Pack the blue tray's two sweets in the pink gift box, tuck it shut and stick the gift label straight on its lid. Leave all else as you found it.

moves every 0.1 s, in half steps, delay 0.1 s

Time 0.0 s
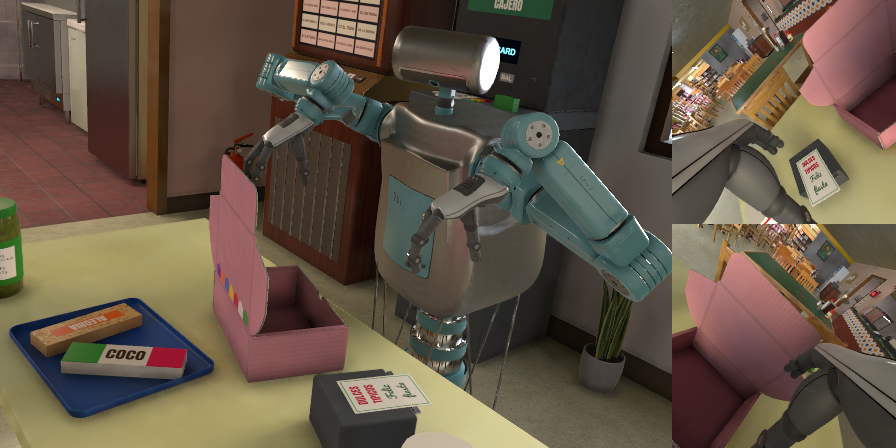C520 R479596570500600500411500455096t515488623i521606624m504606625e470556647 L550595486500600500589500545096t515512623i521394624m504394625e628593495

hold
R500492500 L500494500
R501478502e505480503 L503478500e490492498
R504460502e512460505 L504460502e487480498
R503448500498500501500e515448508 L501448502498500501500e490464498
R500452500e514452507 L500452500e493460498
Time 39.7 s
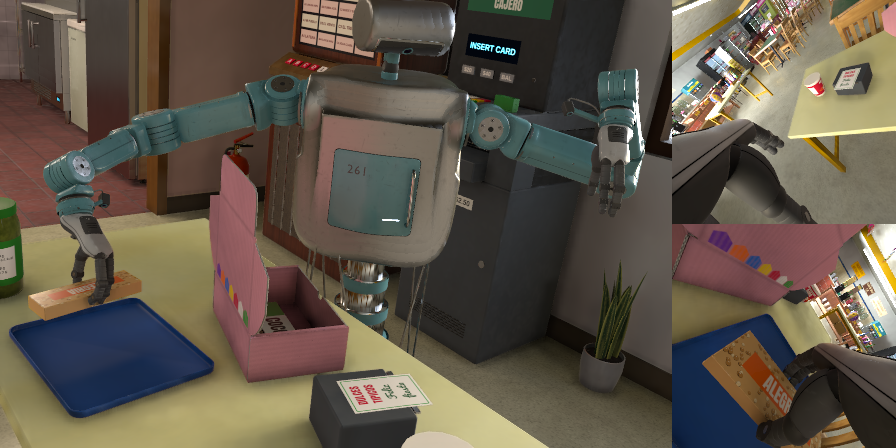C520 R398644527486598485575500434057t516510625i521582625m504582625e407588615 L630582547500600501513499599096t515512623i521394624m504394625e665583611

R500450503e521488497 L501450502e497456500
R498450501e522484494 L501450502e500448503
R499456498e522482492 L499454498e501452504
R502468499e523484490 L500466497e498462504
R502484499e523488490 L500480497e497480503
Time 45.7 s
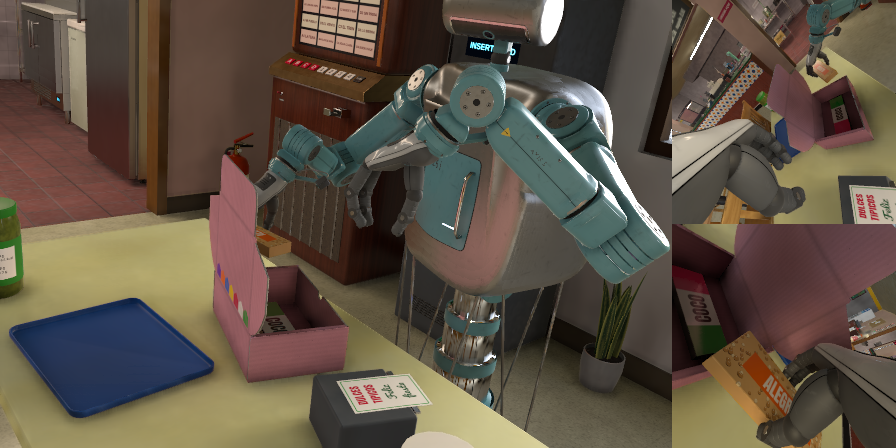C520 R467633587485598515429500430057t515510624i521582625m504582625e512610662 L522579472493599489583500444035t515477624i521428625m504426625e601572459

R541502398500524500500 L460516519495540504500
R541504398500524500500 L462516520497538505500
R542504399500524500500 L462514520497538505500
R542502399500524500500i499491500m501493499 L460514519498538504500
R539502408500522500500e515482402 L460514519498540504500
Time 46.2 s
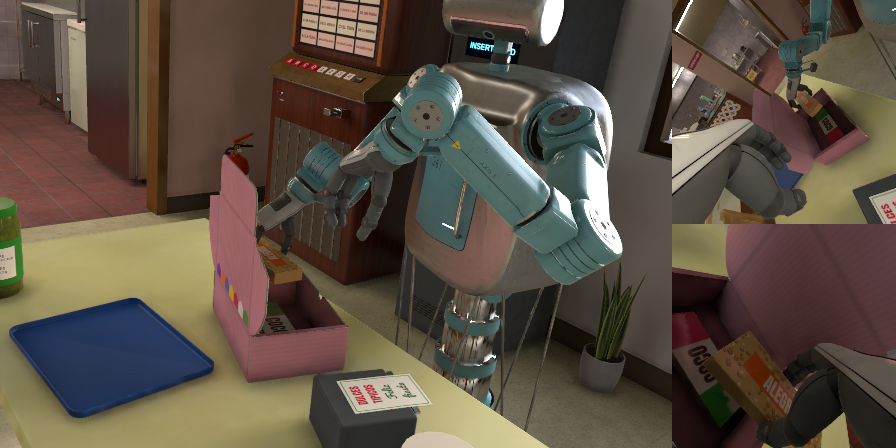C520 R477634561489598518415500447057t515510624i521582625m504582625e515614632 L511583477485598490558500419039t515480624i521425626m504426625e587575462

R534502417498518501500e503470421 L460514519497540505500
R524502439498514501500e492470446 L460514519497538505500
R515502463e489474467 L460514519497538505500
R507502483499504498500e492486485 L460516519498538507500
L460514519500540506500
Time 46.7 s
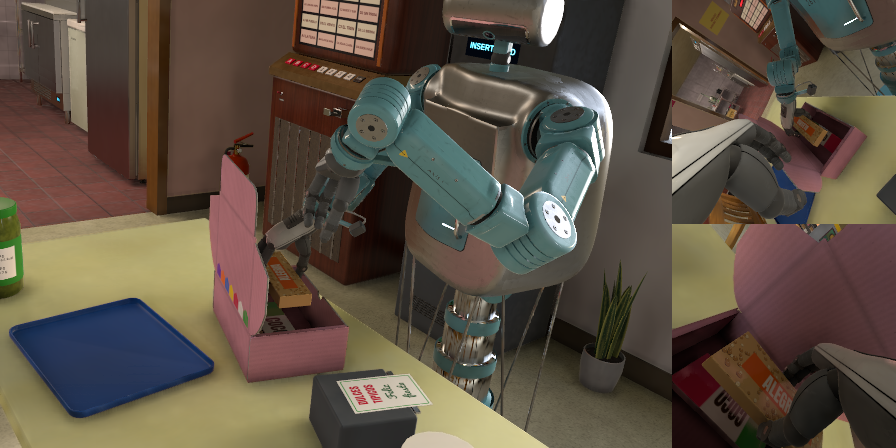C520 R485635542492598520408500461057t515510624i521582626m505582625e516607613 L501586482478597494526500403039t515480624i521425626m504426625e573575468

R500500500 L460514519500540506500e450478522
L460514519500538506500e455470521
L462514517500538506500e454466524
L462514517500538506500
L461514516500536506500
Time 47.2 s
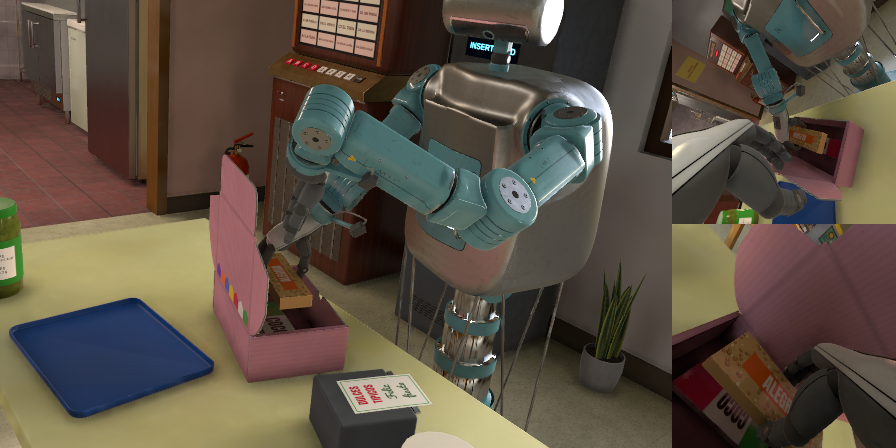C520 R485634541492598519408500462057t515510624i521582626m505582625e516607612 L490590488473596504490501401039t515480624i521425626m504426625e560569474

L465512515500532506500
L475508511500524503500
L485506508500516503500
hold
hold
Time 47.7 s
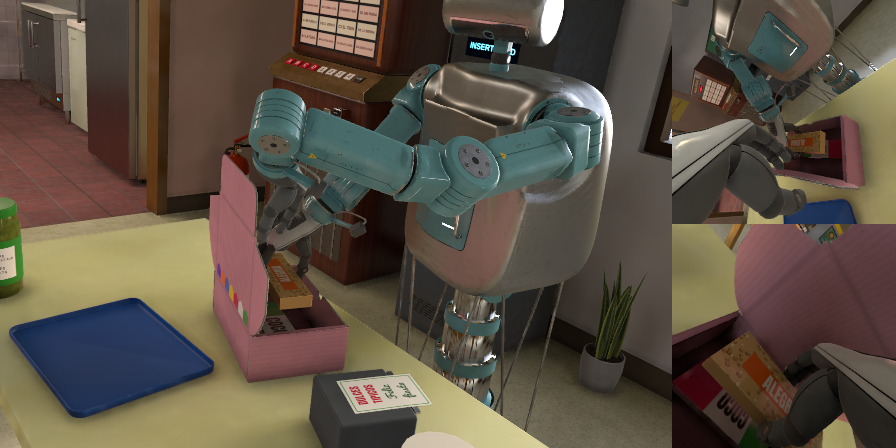C520 R485635541492598519408500461057t515510624i521582626m505582625e516607612 L482593491472595511465501406039t515480624i521425626m504426625e549562484

Rt502515499i499491499
hold
hold
R500512500
R502526499e494500505
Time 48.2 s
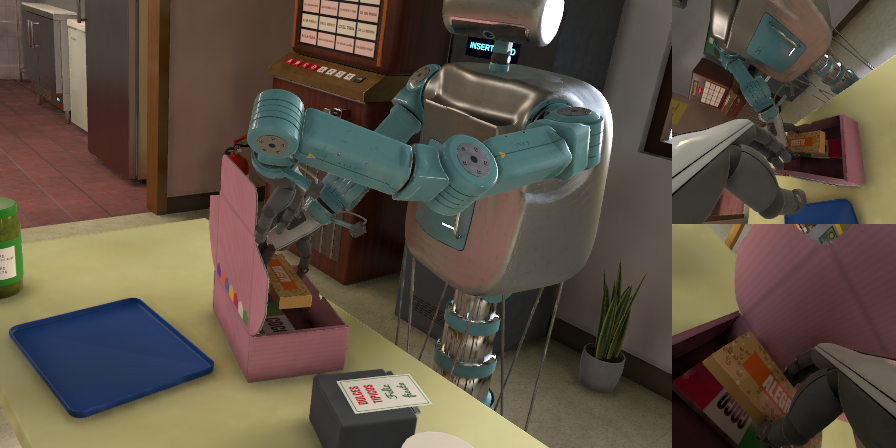C520 R485635541492598519408500461057t516510624i520582626m505582625e516607612 L482593491471595511464500407039t515480624i521425626m504426625e548562484

R503548500t500516498m500494499e486496512
R500562500e485496513
R500570500e496504511
R500566500e507510505
R500552500e508508503
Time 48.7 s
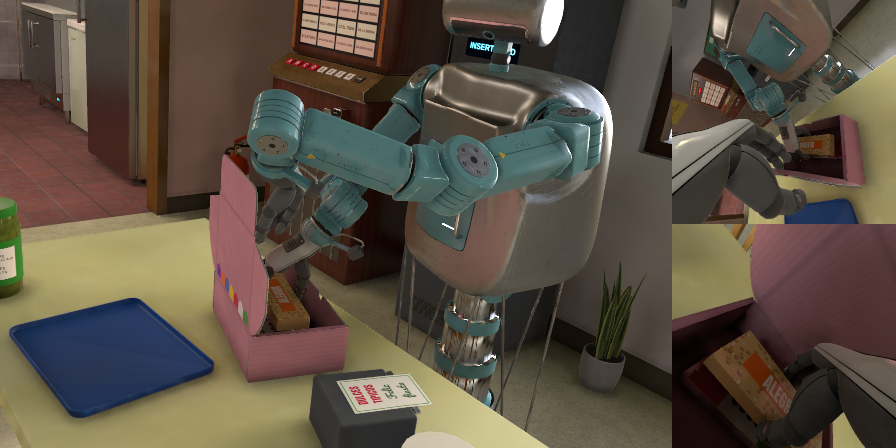C520 R485647541492598519408500462057t516510624i520582626m504582625e514607615 L482593491471595511464500407039t515480624i521425626m504426625e548562484

R500536500e501502502 L500500500
R500522500t499516499e496496501
R500512500e493494501
Re494496500
hold
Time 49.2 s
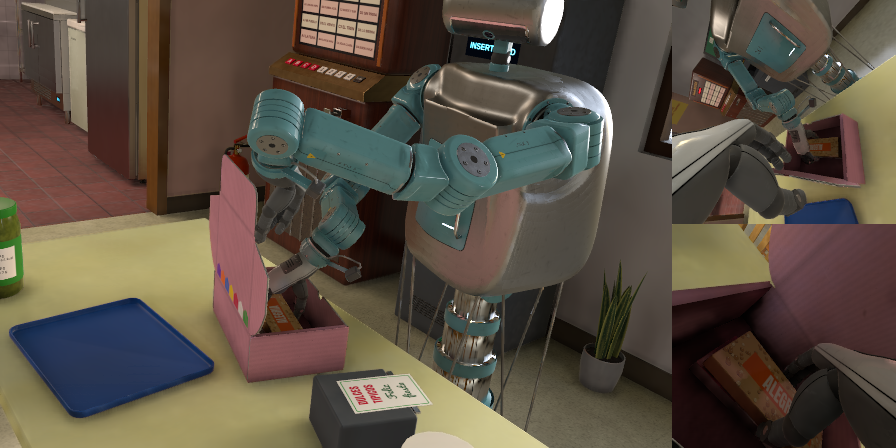C520 R486657541492598519408500461057t515510624i520582626m504582625e514607615 L482593491471595511464500407039t515480624i521425626m504426625e548562484

R500500500
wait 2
Rt500508500i500496500m500497500
Rt501500500i500499500m500499500
Rt500499500i500501500m500501500
Rt500499500i500502500m500502500
Rt500499500i500502500m500502500
Rt500498500i500503500m500503500
Rt500494500i500506500m500507500
Rt500496500
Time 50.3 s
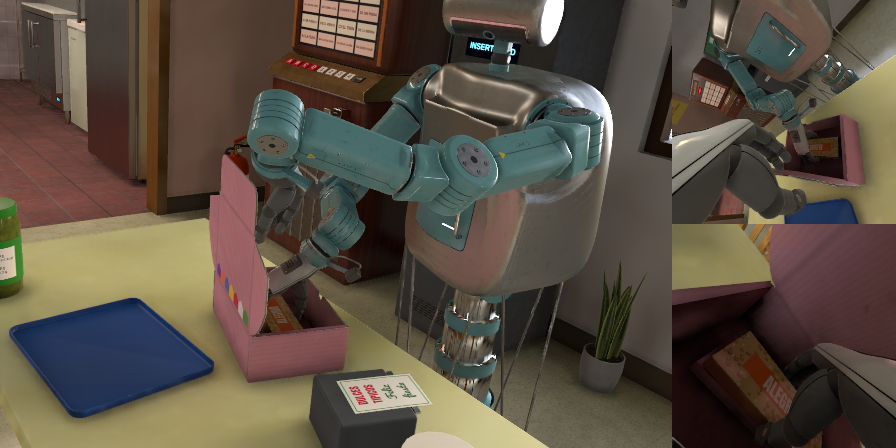C520 R486657541492598519408500461063t515507624i520585626m504585626e514607615 L482593491471595511464500407039t515480624i521425626m504426625e548562484

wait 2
Ri501501500
hold
R500494500
R500484500
R500466500
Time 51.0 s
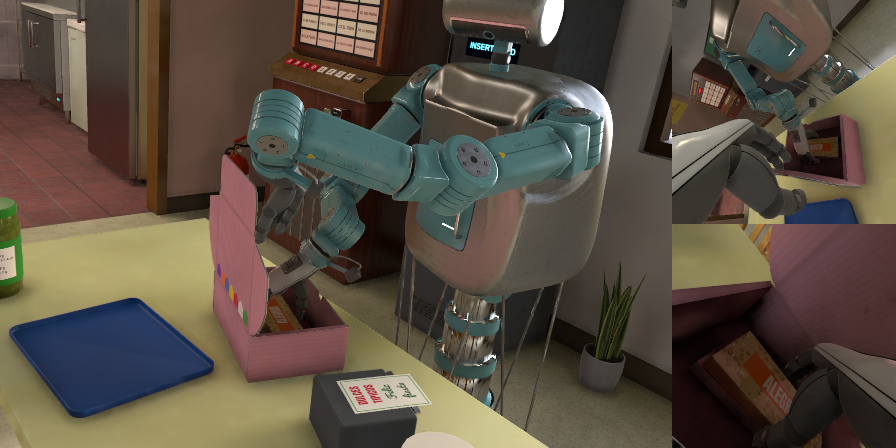C520 R486656541492598519408500461073t515503624i521590626m504591626e514607615 L482593491471595511464500407039t515480624i521425626m504426625e548562484

R500446500
R497434503501496502500
R495432504501490502500
R492440507501480502500
R488452511501472502500
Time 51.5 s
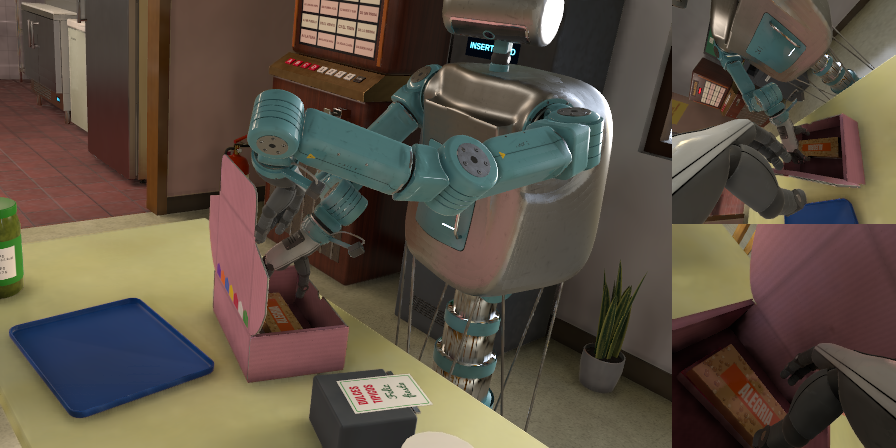C520 R485643541491598519409500458073t515503624i521591626m504591626e510604616 L482593491471595511464500407039t515480624i521425626m504426625e548562484

R485462513503466500500e465480536
R483468514503464500500e465478539
R482470513503462500500
R482472513500462500500
R482470513500462500500
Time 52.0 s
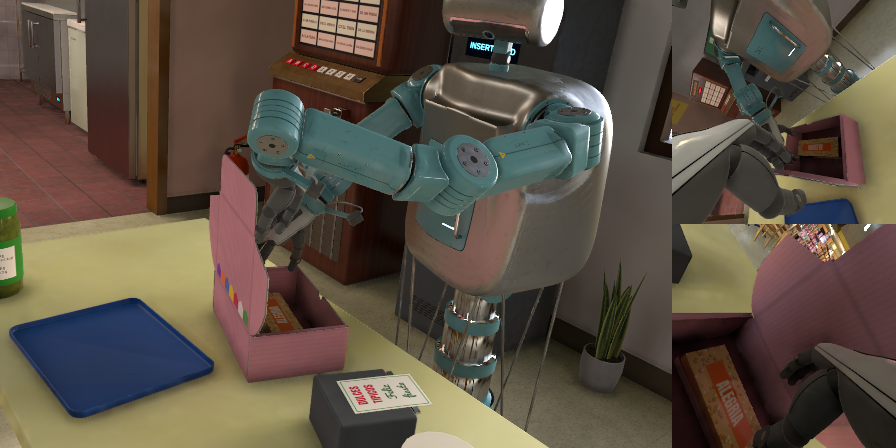C520 R481632545484597517426500433073t515503624i521591626m504591626e502599625 L482593491471595511464500407039t515480624i521425626m504426625e548562484

R482470516501462502500
R482470516501462502500
R483470514501462502500
R482470513500462500500
R483470514500460500500
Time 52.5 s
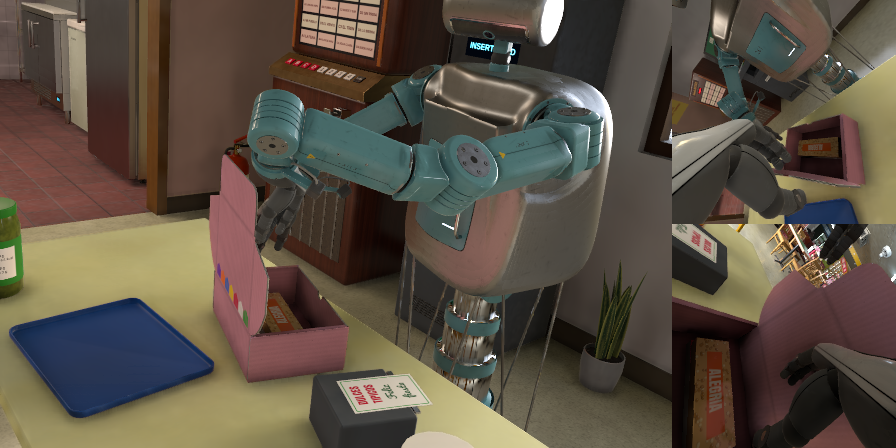C520 R476624548478597510456500410073t515503624i521591626m504591626e495593637 L482593491471595511464500407039t515480624i521425626m504426625e548562484

R482470516501462502500
R482470516501462502500
R481470514501462502500
R481470514498462501500
R482470516498462501500
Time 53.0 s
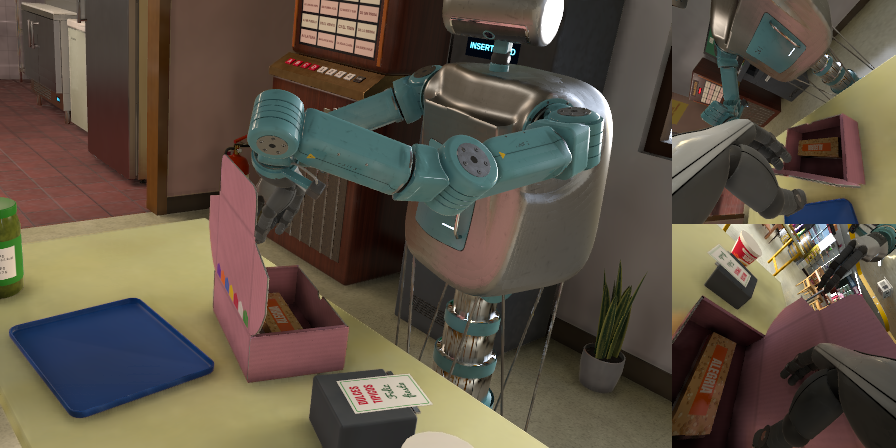C520 R472616552475597503487500401073t515503624i521591626m504591626e492587643 L482593491471595511464500407039t515480624i521425626m504426625e548562484

R482472516501462502500
R482470513501460502500
R481470514501460502500
R482470516498462501500
R482472516498462501500
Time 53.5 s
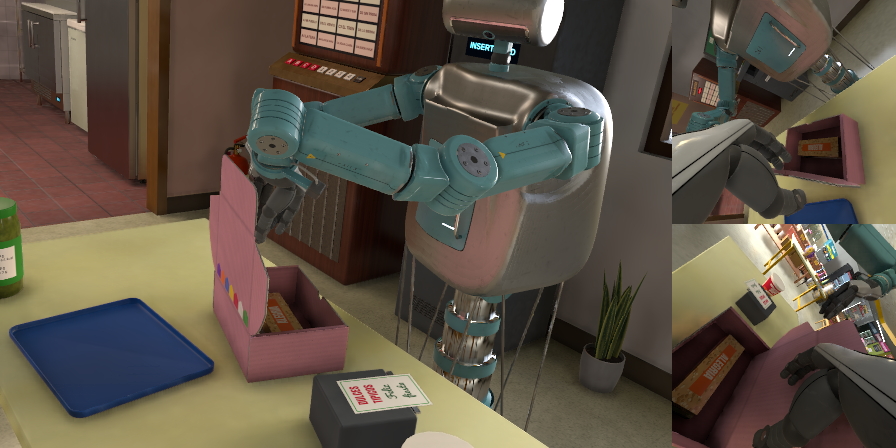C520 R467609555474596494522500403073t515503624i521591626m504591626e489581647 L482593491471595511464500407039t515480624i521425626m504426625e548562484

R482470516500460503500
R481470514500460503500
R481472514501462502500
R481472514500462500500
R479474516498462501500
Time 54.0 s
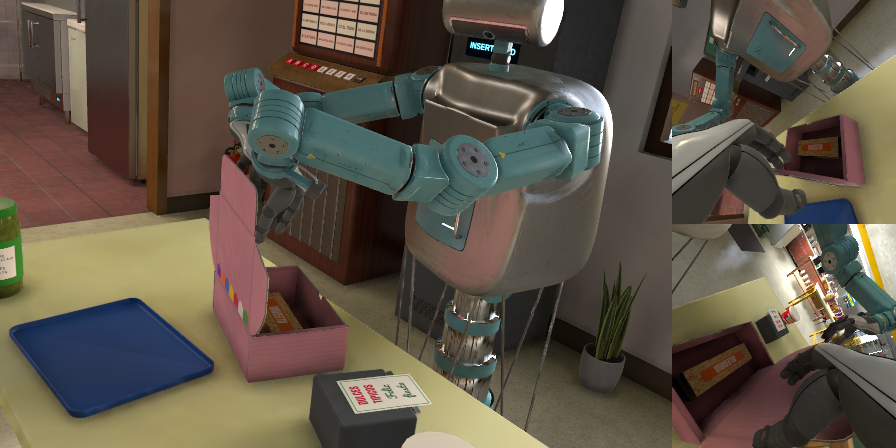C520 R462601559476596484555500416073t515503624i521591626m504591626e487575645 L482593491471595511464500407039t515480624i521425626m504426625e548562484

R476480518498462501500
R473486521500462503500 L498502504
R472492522500460503500 L495504510
R470496521500462503500 L492506518
R470498521498466501500 L491508524
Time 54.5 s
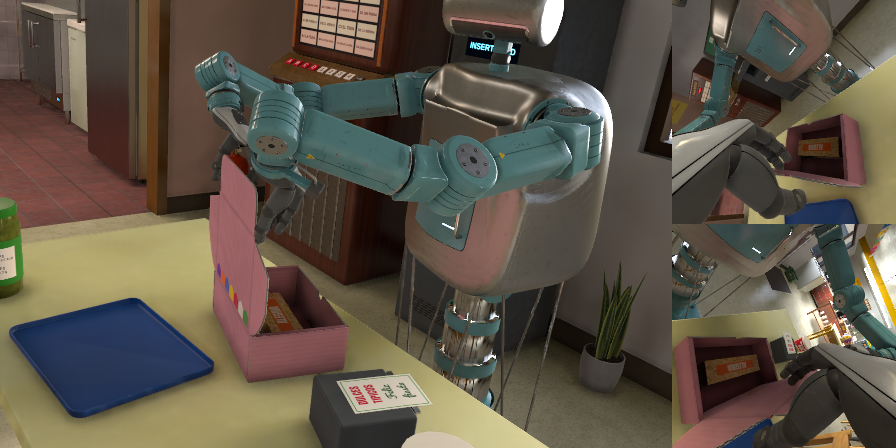C520 R456596564482595476580500440073t515503624i521591626m504591626e485569639 L482594492471595511464500407039t515480624i521425626m504426625e548562484

R478498517500474500500 L490508525
R485498510501482502500 L492508521
R491498505501490502500 L495506515
hold
hold
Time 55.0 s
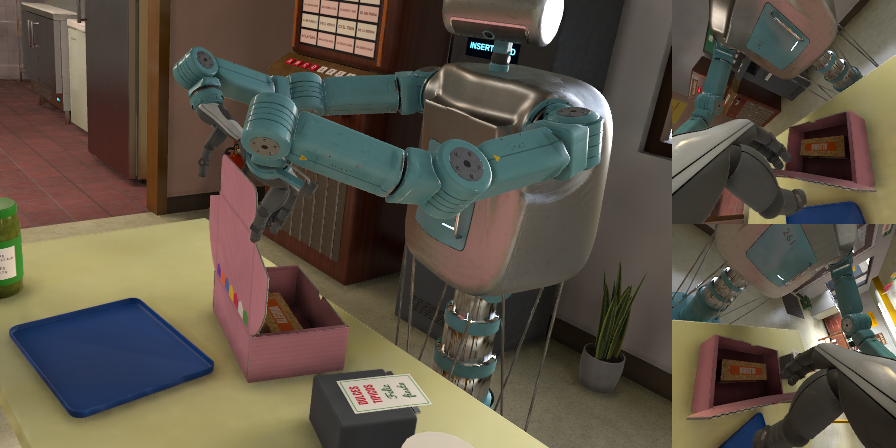C520 R451595567488595472591500459073t515503624i521591626m504591626e485563631 L480596498471595511464500407039t515480624i521425626m504426625e547564486

R500500500500500500500
hold
hold
R500510500t500502500i500498500m500497500 L500508500
R500520500t500508500i500493500m500492500 L498518501
R500534503t500512500i500489500m500488500 L498534501
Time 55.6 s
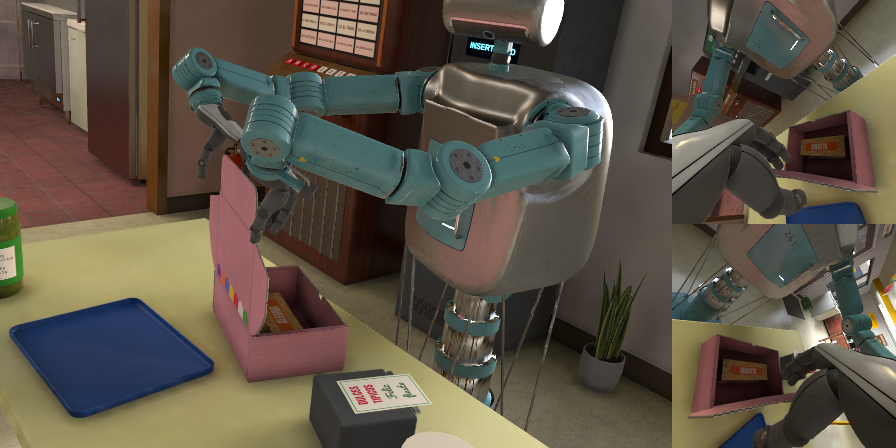C520 R451597567488595472591500459071t515504624i521589626m504589626e485563631 L480597498471595511464500407039t515480624i521425626m504426625e547565486

R500546503t500511500i500489500m500488500 L500546500
R500554500500502500500t500510500i500490500m500495500 L500554500
R502552499500504500500t500503500i500495500m500495500 L500552500500496500500
R503540500500512500500t500502500i500497500e503524524 L503542503500488500500
R503526500500522500500i500498500m500498500 L503528503500478500500
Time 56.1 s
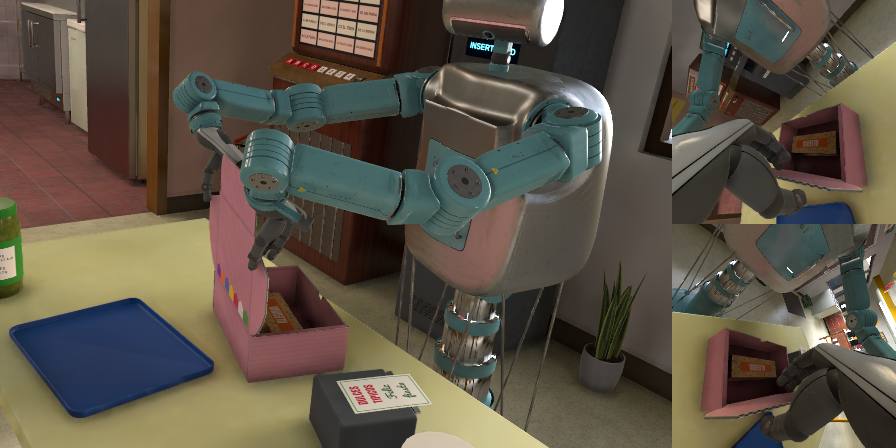C520 R451609567487595472590500457044t515517625i521575626m504576626e486569632 L479609498471595511466500406039t515480624i521425626m504426625e548571486

R506512500498530501500t500506499i500495499m500497499 L504512505500470500500
R509506498498536501500t500501500i500499500m500499500 L504504505500464500500e540530470
R509500498500538500500t500501500i500501500 L505500506500462500500
R510500499500538500500m500501500 L507500508500462500500
R511500498499538498500 L505500509501462502500
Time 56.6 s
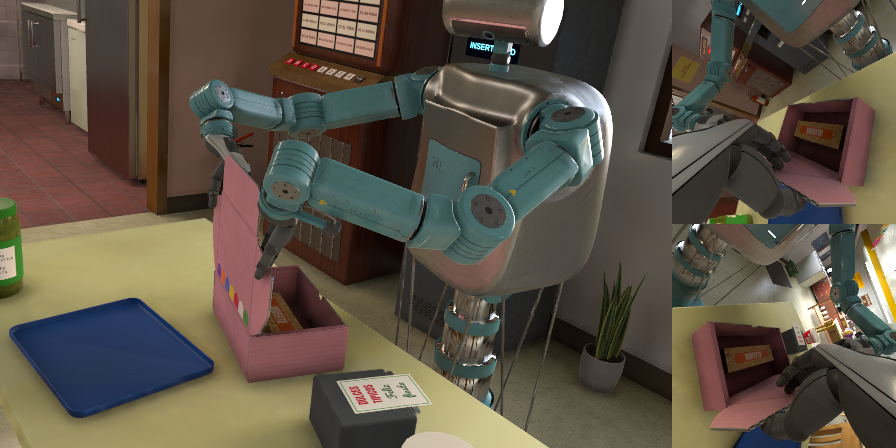C520 R452611567479595478574501433040t515519624i521573626m504574626e487576643 L481611499470595501495500400040t515480624i521425626m504426625e557579480

R511500498499538498500t500501500 L506500510501462502500m499500500
R513500497500540500500 L506500510500460500500t501500501
R513500497500540500500t501502500 L506500513500460500500
R513500494500540500500t502502500 L506500513501460502500m499499501
R512500492500540500500t502503500 L505500514503460500500
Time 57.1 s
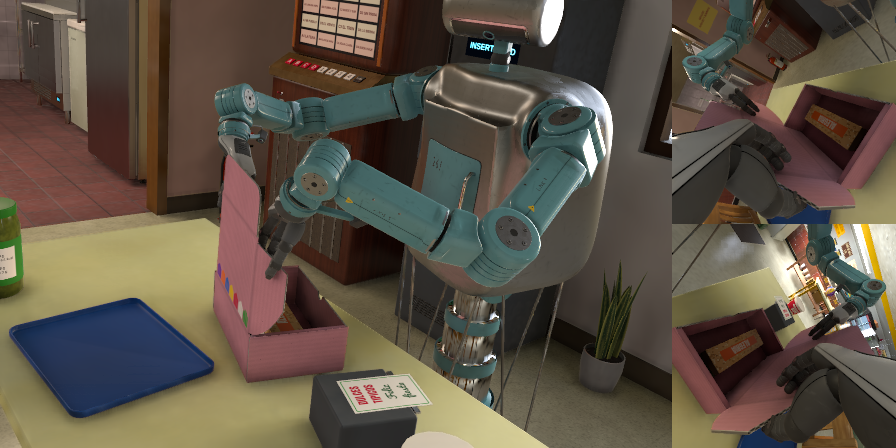C520 R455611567472595486546500411041t513518624i521574626m505574625e489580653 L482611501470595490530499405042t513483625i521425626m504427625e567585476

R513500491498540501500t503503500 L503500516502460499500t503497500m500498501
R515500490497538500500m499501501 L502500517500462500500
R515500487499538498500t503503500m499502501e501500504 L501500520500462500500m500497500
R515500484502536499500 L500500521500464500500t503496500
R518500481500530500500t503503500 L498500525500470500500t503496499
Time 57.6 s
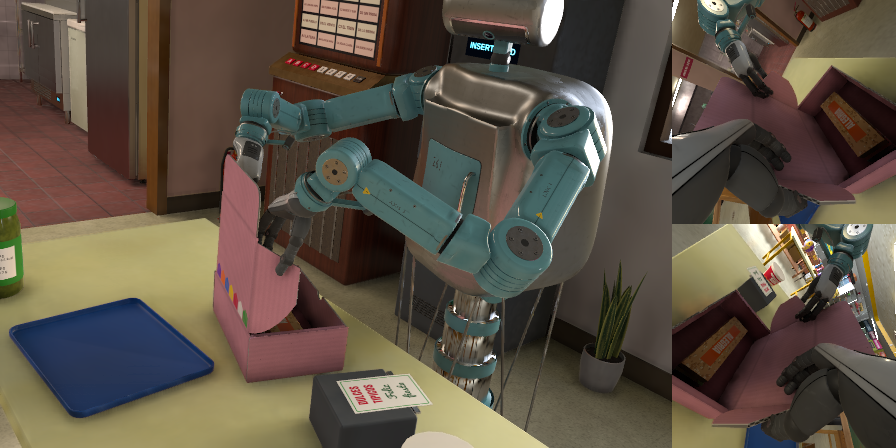C520 R459611565469595497510500400040t514519624i521574626m504573625e490581656 L483611506476595480563500423041t514482625i521425626m504426625e571589475

R518500479500522500500m499503500 L498500528500478500500
R520500477500510500500 L498500531500492500500m499497500
R520500477500498500500 L498500531500502500500
R514500483502494499500 L497500524500506500500
R508500488502494499500t503503499 L498500515500506500500m500500501
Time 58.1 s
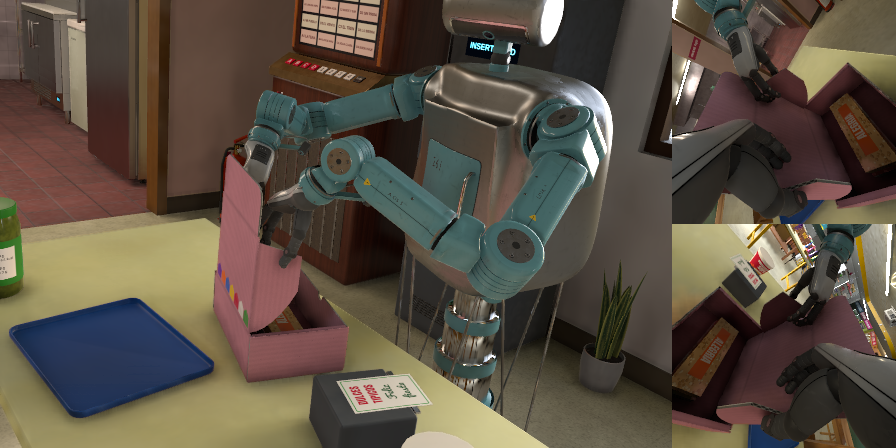C520 R463611560469595499502500400041t515519625i521574626m503575625e490582653 L483611512477595479569500428042t516482624i521425626m503424625e570590477

R505500493500496500500 Lt502496500m501502500
hold
Rt502504500m501501500 Lt501496500
Rm501500500
hold
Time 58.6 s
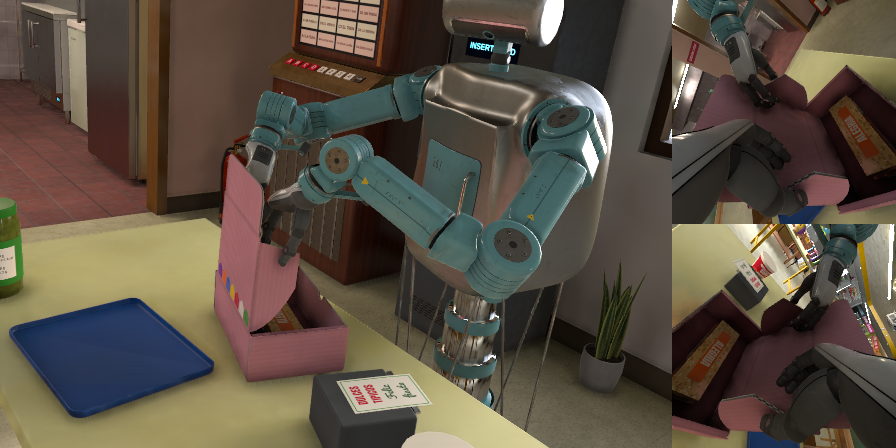C520 R464611559469595498504500400042t516518624i521574626m504576625e490582651 L483611513477595479567500426041t516481625i521425626m504425625e569590477

Rt501505500m500499500
Lt500496499
Rt499502500i500494500m500495500 L500500500502502499500t499498500i500506500m500505500
R500500500502498499500t499500500m500495500 Lt499499500
R498500501502498496500i500494500m500495500 L500498497500502497500i500506500m500505500
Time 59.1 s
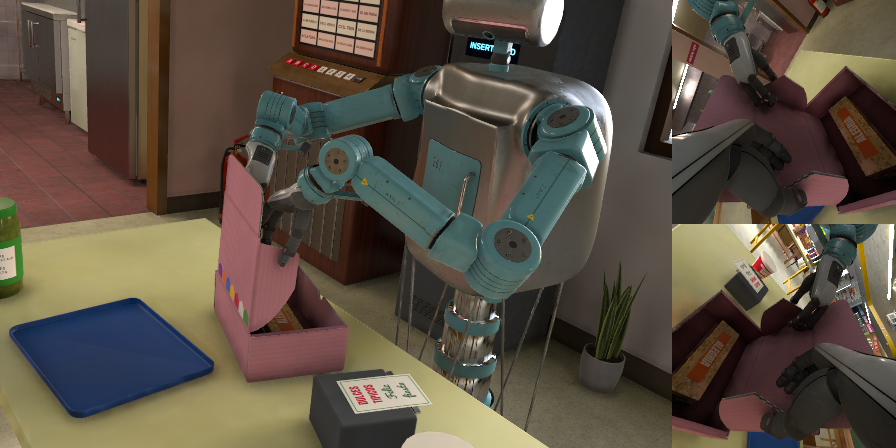C520 R464611559469595498505500400038t515519625i521571626m504573625e490582651 L483611513477595480567500426038t515481625i521428626m504428625e569590477

R495498504500498494500i500494500m500495500 L500498494502502496500t500499500i500506500m500505500
R494498505500498494500i500494500m500495500 L499498493506502495500i500506500m500505500
R494498505502496493500i500494500m500495500 L499498493506502495500i500506500m500505500
R494498505501496492500i500494500m500495500 L499498493503504495500i500506500m500505500
R494498505499496493500i500494500m500495500 L500498494503504495500i500506500m500505500
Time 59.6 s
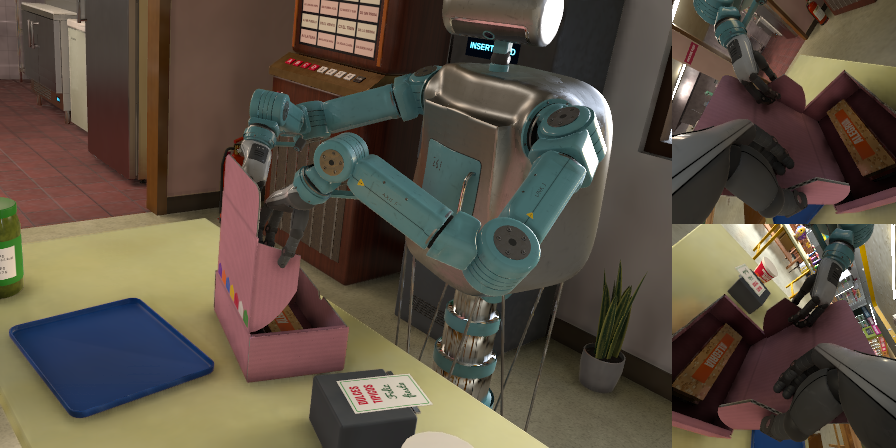C520 R463611560474597498508500400031t515517625i521562626m504565625e489581651 L483611512481597483565500424031t514482625i521437626m504435625e568589477

R494498505500498494500i500494500m500495500 L500498494506504495500i500506500m500505500
R494498505502498493500i500494500m500495500 L499498493506502495500i500507500m500505500
R495498504502496493500i500494500m500495500 L501498492503502495500i500507500m500505500
R495498504502496493500i500495500m500495500 L499498493503504495500i500506500m500505500
R497498505499496493500i500496499m500495499 L499498493503504495500m500505500
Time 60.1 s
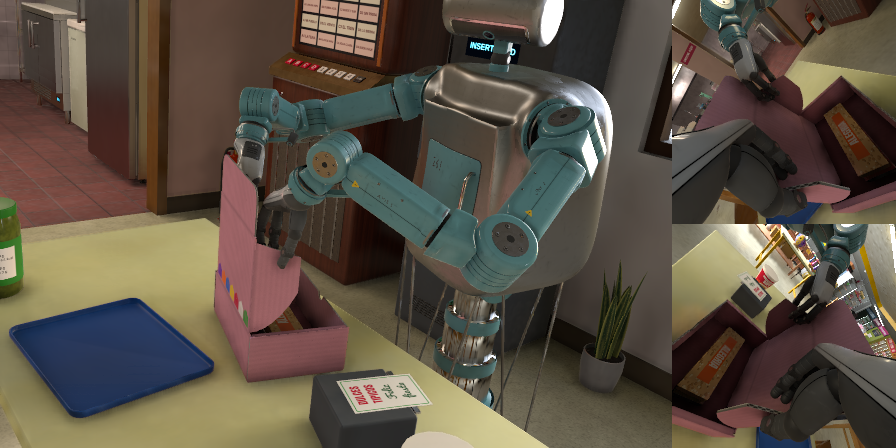C520 R462611561480598498511500401023t515518625i521553626m504557626e489581651 L483611510485598488563500422022t514482625i521447626m504443625e567588477

R497498505499498493500m500495500 L500498494505502493500m500505500
R495500504500498494500t500508499i500497499m500500499 L502498493505502496500t501492499i500503499m500500499
R497500503502498496500t501513498i499495498m500500499 L500498494503502497500t501487498i499506498m500500499
R501500504500498500500t501517497i499492497m500498498 L503500497500502500500t502483497i499509496m500501498
R511502506497500508500t502517496i499491496 L512502505497500508500t502483496i499509496m500503498
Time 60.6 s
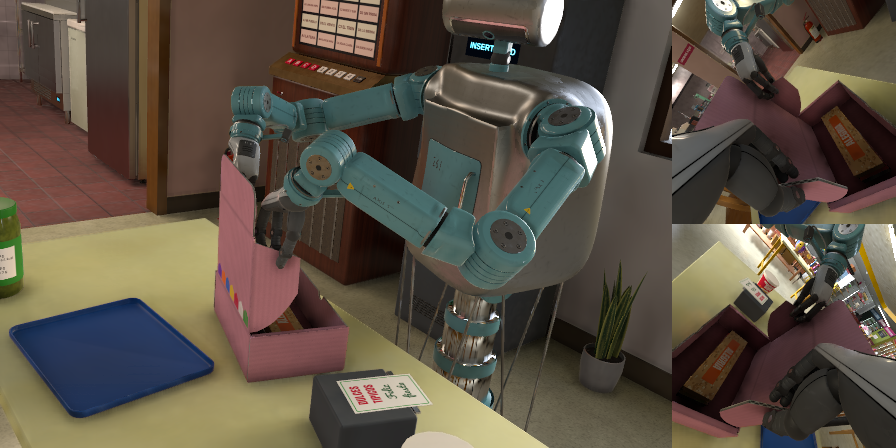C520 R461610562485599498513500401011t515524624i521547624m504553624e489580650 L483611509488599491561500421010t515475624i521453624m504447625e566587477

R523508512493500517500t501513497m500497499 L525508510492500518500
R536512514490500525500i499495498m500497500 L534512515490500525500t501493499i500503499m500502500
R540516515488500529500i499494498m500497500 L539516517488500529500t500498500i500502500m500500501
R540520515487500530500t502510498i499493497m500497500 L540520518487500530500
R540524515487500530500t502512497 L540524518487500530500t501494499i500503498m500502500
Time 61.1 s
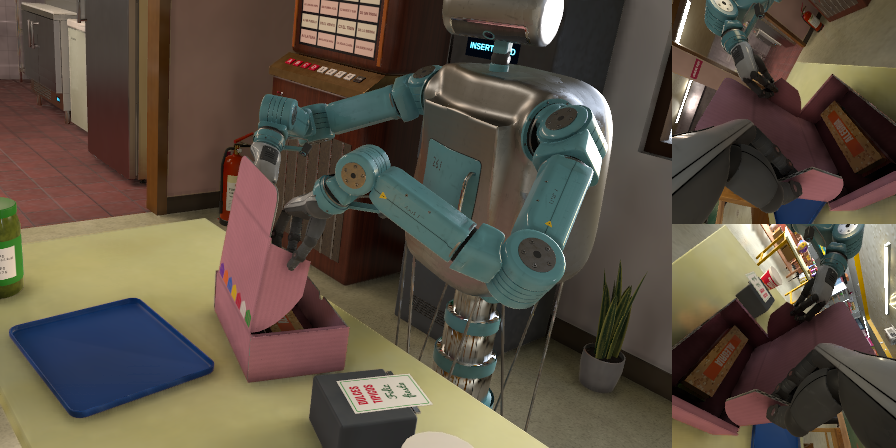C520 R468613565467594491513495401001t515530623i521543623m504549624e492584660 L490613511469594483560505420003t515471624i521457623m504449624e577592474

R539526517487500530500 L539526517488500529500t501491498m500503500
R537530515488500532500t502516496m500496499 L536528514489500530500t502490498m500503500
R533532514488500532500 L533530514488500532500t502488497i499502499
R532534512487500530500 L533532514487500530500t503487497i499503499m500502499
R530536513488500529500 L530534513487500530500t503485496i499504498
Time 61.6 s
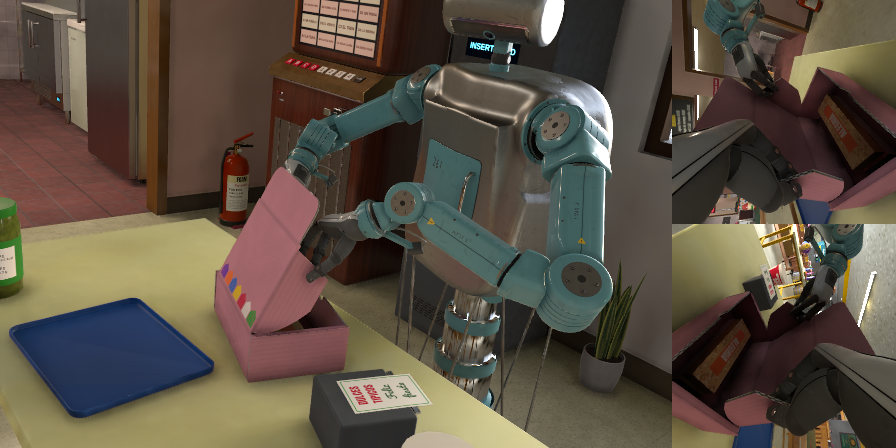C520 R476619569442579480516487402000t514530624i521542622m504548624e501593672 L499619515445579473558513419001t514471624i520458622m504452624e596599473

R527538513489498530500 L527536513487502530500t503485496m500503499
R525540513491496532500 L526538509484504530500t503485496i499507497m500505498
R522544513492494533500 L525540507482506529500
R520546511493494535500 L524542506480506528500
R518546511495494534500 L520544504480506528500t502491498i501505498m501503499
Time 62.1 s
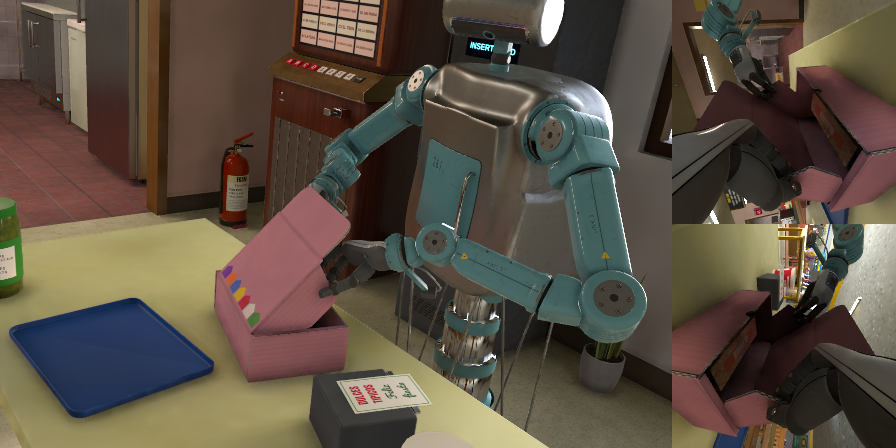C520 R483628572423557471524484404000t514530624i521542623m504548624e515603680 L505628518425557466551517415000t515469624i519456623m504452625e614606478

R515548511495496534500t504515495 L518546503480504528500
R509550511495496534500 L514546501480504528500t502490497i501506497
R508550509495496534500 L513548499478504527500t502489497i499507497m500504498
R504546507496498532500e599546488 L510546499479502524500t502487496i498509496m500505497
R501540507497500527500e599542477 L507540496485502519500i498510495
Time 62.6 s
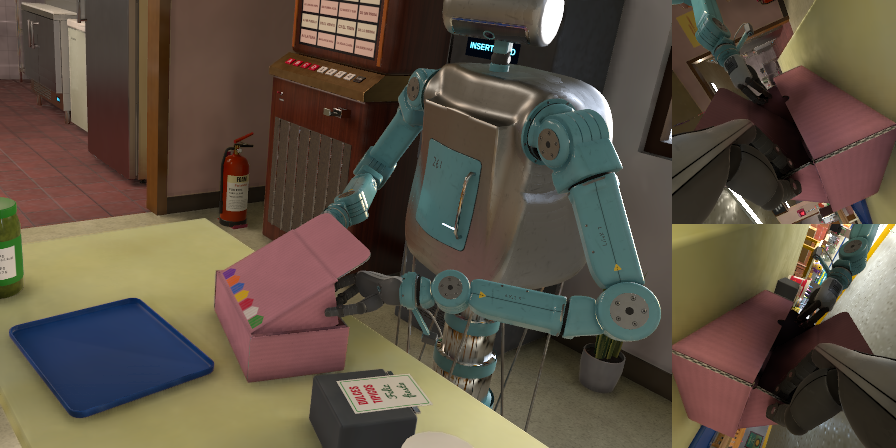C520 R487638573411530464533487407000t516531624i522543623m504548624e535614683 L509638519412529462542512410000t515468624i520455624m504452625e627613491

R499532508500500518500t502514496i498492496m501496498e581530477 L505528496489500512500
R498522507
L500506494498498501500
hold
hold
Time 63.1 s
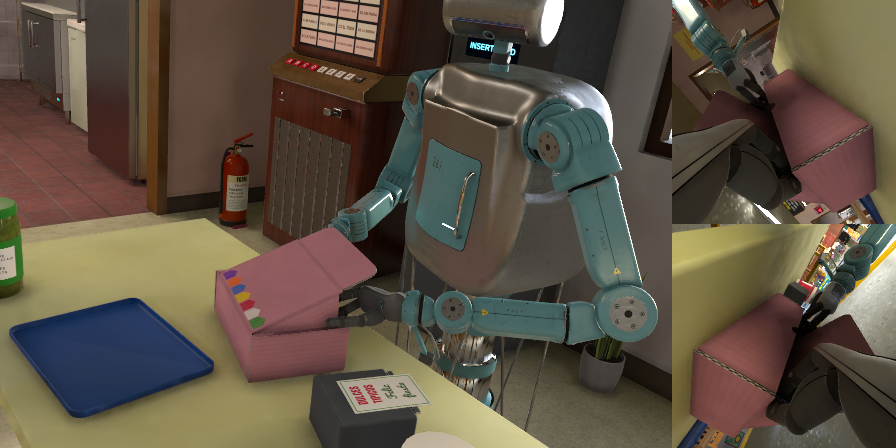C520 R487642574409519463536490407000t516532624i523543623m505547624e551620678 L510642519410519462541510409000t516467624i523455624m504452625e631617500

L500500500500500500500
hold
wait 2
L500500500500500500500
hold
hold
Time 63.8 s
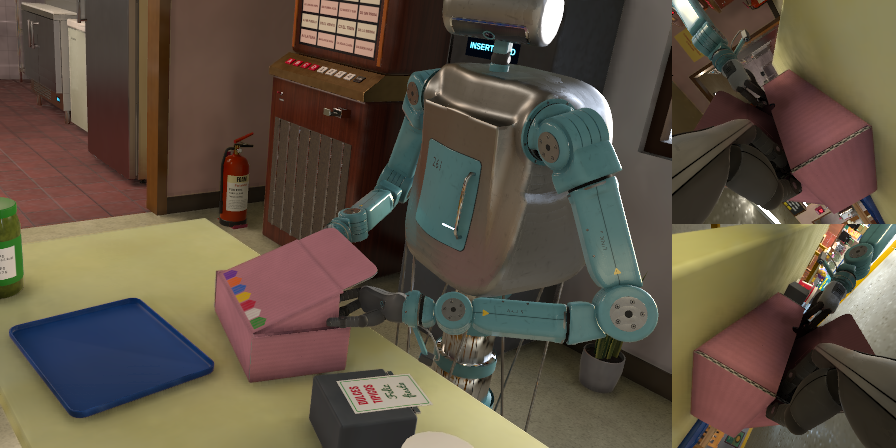C520 R487642574409519463535490407000t516531624i523543623m505547624e552620678 L510643520409519462540510409000t516468624i523455624m504452624e631617501

R494504505 Li497511494m501505497
hold
L497500497t501494499i499506498m500503499
L496498493502498499500t501500500i502501500m499500500
Rt503514496i496491496 L495498491t500501500i502500500m500499500
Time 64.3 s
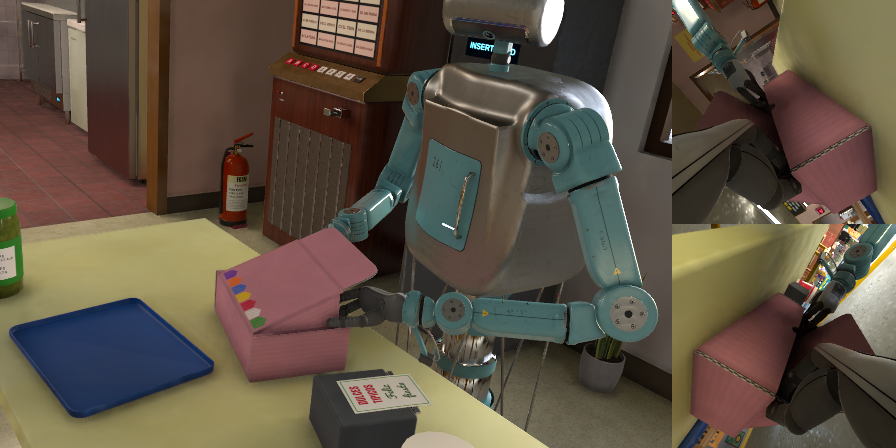C520 R487642574409519463535490407000t516531624i523543623m505547624e551620678 L510643519410519462540510409000t516468624i522454624m504451625e631617500

L496500493499498498500t500502499i501499500m500499499
Lt500502500i501497501m500498499
Lt500503500m500498500
Lt500508500i501486499m500488500
Lt499513500i500476498m500483500
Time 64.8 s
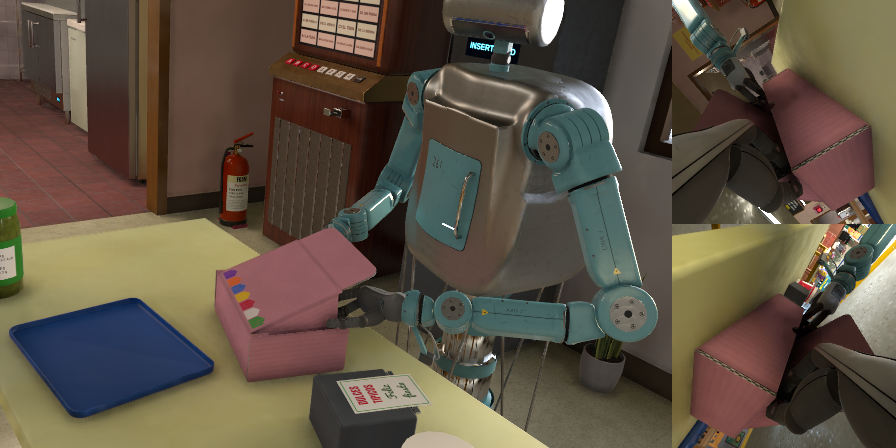C520 R487642574409519463535490407000t516532624i522544624m505547624e551620679 L510643519410520461541510409006t516471624i523451625m504448625e631617500

L499500498t499516501i498468496m500482500
Lt500518501i498477501m500483501
Ri497490495m500495497 Lt500518501i498482502m500481501
Lt500517500i499488502m500479500
Lt500514500i499487501m500481500
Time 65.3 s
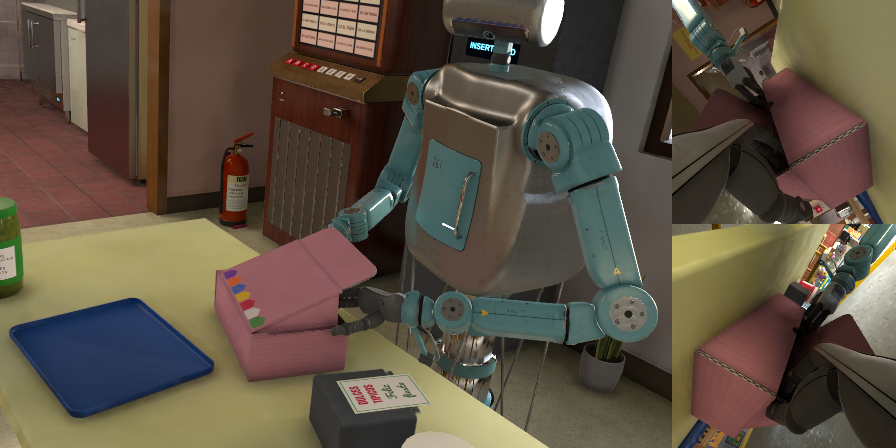C520 R487642574409519463535490407000t516532624i521544623m504547624e551620679 L510643518410520461541510409064t515496625i521416625m504419626e631617500

Lt500513498i500489501m500484500
Lt500507499i500491500
Lt500502500i500494500
L505498503t500498501
L518496508t500497501
